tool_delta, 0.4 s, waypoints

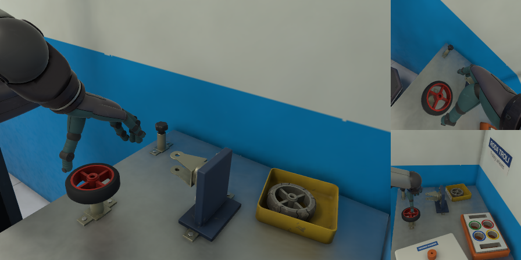R -160 310 468, 1 100 0, 59 0 80, 96, tips 15 -21 118, 21 111 122, 4 115 120, -13 116 116, -28 112 97. Base. Camera 1286, 2 48 88, 100 -5 0

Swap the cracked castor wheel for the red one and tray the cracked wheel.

R518485518501500498500t500499500i500503498m500500500r500499500l500501499 B500500500
